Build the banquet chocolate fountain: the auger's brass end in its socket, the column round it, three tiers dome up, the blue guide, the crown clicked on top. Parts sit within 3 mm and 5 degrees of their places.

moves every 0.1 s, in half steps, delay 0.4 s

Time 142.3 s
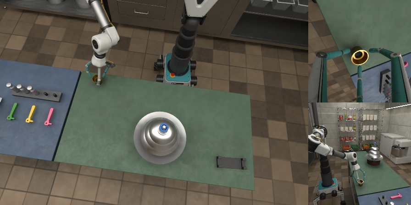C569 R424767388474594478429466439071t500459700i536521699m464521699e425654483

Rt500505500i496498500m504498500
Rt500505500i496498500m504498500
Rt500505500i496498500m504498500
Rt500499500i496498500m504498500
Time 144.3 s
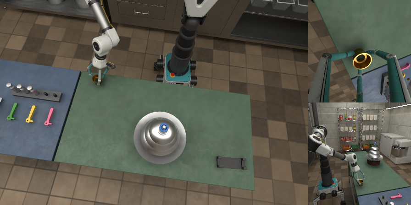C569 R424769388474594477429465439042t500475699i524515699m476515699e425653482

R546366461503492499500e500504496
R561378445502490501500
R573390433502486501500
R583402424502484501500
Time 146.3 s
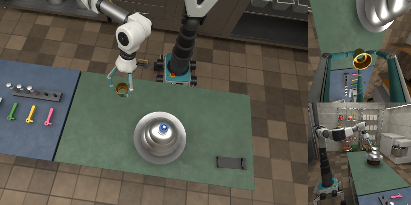C569 R476698338483595472453467418042t500475698i524516699m476515699e434641431

R603450406500482500500
R604456404500482500500
R606462405500482500500
R602474408498484499500
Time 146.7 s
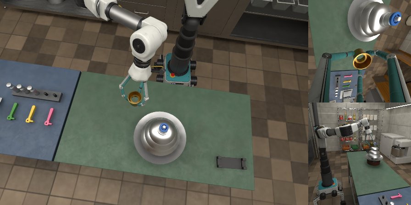C569 R489689325486595471459468414042t500475698i524516699m476515699e444635415

R592486417498484499500i467484488m533484488
R568506439
R543520464498492499500e537510472
R519522484e517508485
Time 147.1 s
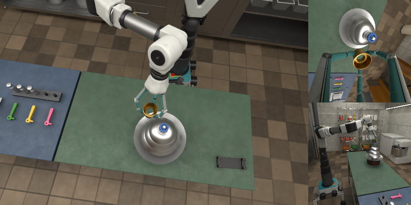C569 R508681308489595471469469410042t500475698i524516699m476515699e459630400

hold
R504502502
hold
R503498503
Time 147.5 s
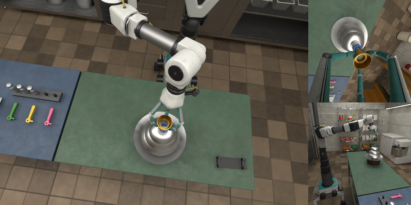C569 R520680297492595470475469408042t500476698i524516699m477516699e472629391

hold
hold
hold
R503496503
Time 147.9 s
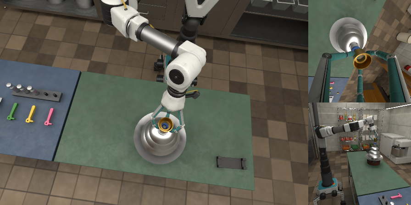C569 R521683296492595470476469408042t500476698i524516699m477516699e472630391

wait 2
R503512508502500501500
R503526510
R502534512
R503534508
R502530505
R503528503
R503526503
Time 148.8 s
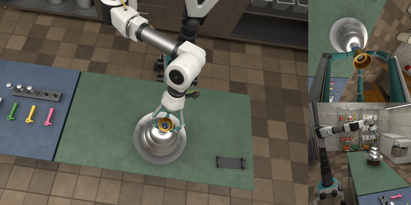C569 R521684296492595470476469408042t500476698i524516699m477516699e472630391

R503524503
R503516503t500521494i467485487
hold
R503500503t500520494m532484488
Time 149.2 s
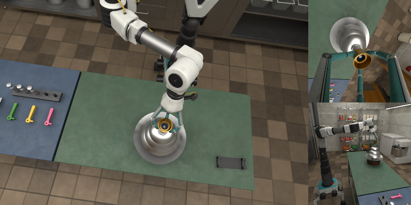C569 R521690297492595470476469408042t500476698i524516699m477516699e471633391

hold
hold
R503502503
R503508503
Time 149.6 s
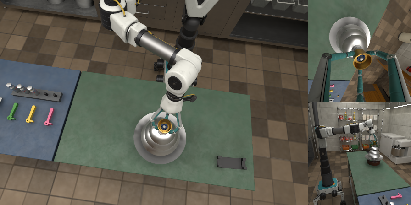C569 R521694297492595470476469408042t500476698i524516699m476516699e470635391

R501514503
R501516503i468483488m532485488
R502516501
R502514501
R502506501
R502500501
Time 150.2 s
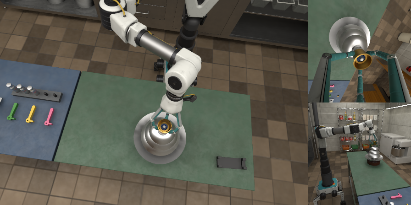C569 R521694297492595470476469408042t500476698i523517699m476517699e470635391

R502494501
R501490503t500518495i469482488m533483487e503492499
R503488503e503492499
R503490503e503492499
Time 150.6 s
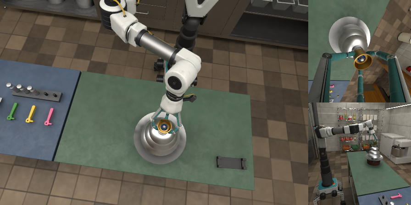C569 R521695297492595469476468408042t500477698i523518699m476517699e470636391

hold
Ri467483487m534484487
hold
hold
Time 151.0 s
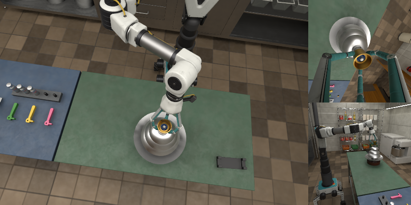C569 R521694297492595470476469408042t500476698i524517699m476516699e470635391

R503494503t500510498i483491495m518492495
R503496503t500501500i500500501m500500501
Rt500499500i501501500m499501500
Rt500499500i501501500m499501500
Rt500498499i501501499m499501499
Rt500498499i502501499m499501499
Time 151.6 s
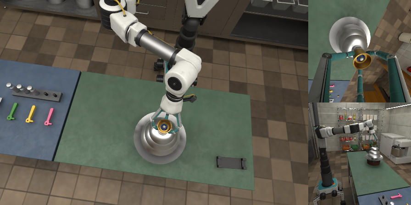C569 R521694297492595470476469408042t500475698i524516699m476516699e470634391

Rt500490500i507503500m493503500
R503496503t500484501i512505500m488505500
R504484506t500481502i515507501m485507501
R504468510t500487501
R505442515
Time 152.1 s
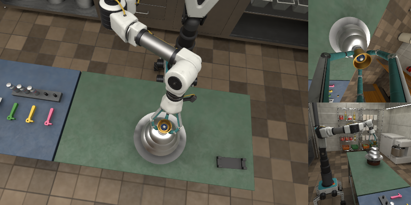C569 R521694297492595470476469408049t500472698i527518699m473518699e470634391

R507422520497500501500
R509402525490500503500
R509392530484500507500e486452523
R511390532480500507500
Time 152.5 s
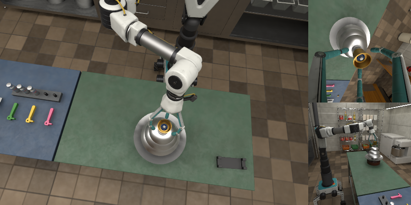C569 R521693297492595470476469408082t500453700i541524700m459524700e470634391

R509396530477500508500
R509416525481502505500
R508438518485502505500
R506462511
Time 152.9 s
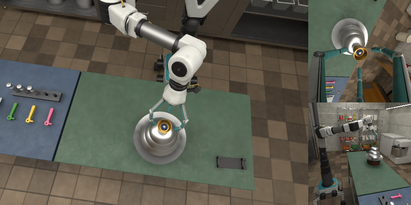C569 R522681300492594468476467409088t500450700i543526700m457525700e469628393

R504480506
hold
hold
hold
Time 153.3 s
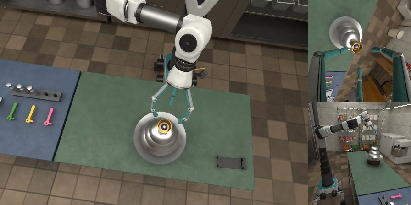C569 R523664303488589456477455414088t500450700i543526700m457525700e467622396

hold
hold
hold
hold
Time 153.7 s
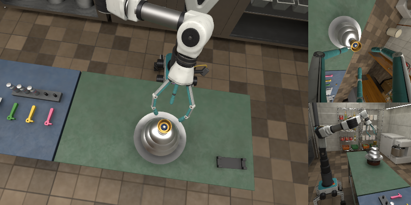C569 R523662304487588455477453415088t500450700i543526700m457525700e467622397

hold
hold
hold
hold
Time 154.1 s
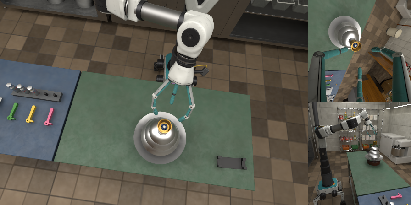C569 R523662304487588455477453415088t500450700i543526700m457525700e467622397

hold
hold
hold
hold
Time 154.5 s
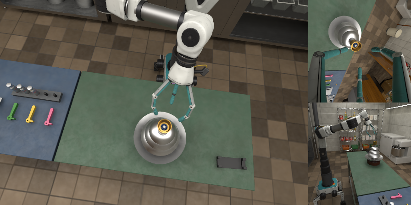C569 R523662304487588455477453415088t500450700i543526700m457525700e467622397

done
